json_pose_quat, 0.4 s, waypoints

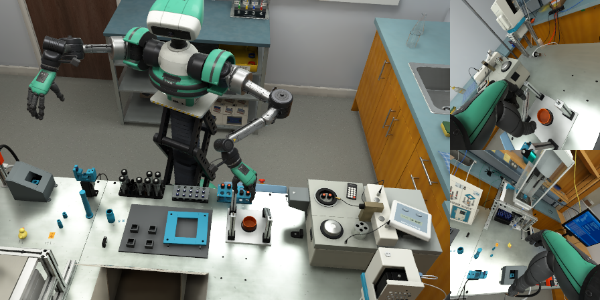R 573 -207 503, 0 0 -100, 100 0 0, 96, tips 15 -12 123, 21 106 124, 4 106 125, -13 107 122, -28 104 102. L 410 510 227, 2 3 -100, -10 -99 -4, 35, tips 15 -13 125, 15 -81 126, 7 -44 74, -10 -40 66, -22 -39 59. Base. Camera 1394 839 1468, -66 -28 -70, -43 90 4
{"right": {"position": [0.573, -0.207, 0.503], "rotation": [0.001, -0.707, -0.707, 0.000], "gripper": 0.096, "thumb": [0.015, -0.012, 0.123], "index": [0.021, 0.106, 0.124], "middle": [0.004, 0.106, 0.125], "ring": [-0.013, 0.107, 0.122], "little": [-0.028, 0.104, 0.102]}, "left": {"position": [0.410, 0.510, 0.227], "rotation": [0.017, -0.998, 0.051, -0.009], "gripper": 0.035, "thumb": [0.015, -0.013, 0.125], "index": [0.015, -0.081, 0.126], "middle": [0.007, -0.044, 0.074], "ring": [-0.010, -0.040, 0.066], "little": [-0.022, -0.039, 0.059]}, "base": [0.000, 0.000, 0.000]}

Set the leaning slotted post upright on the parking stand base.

{"left": {"position": [0.389, 0.585, 0.216], "rotation": [0.006, -0.991, -0.130, -0.001], "little": [-0.022, -0.039, 0.060]}}
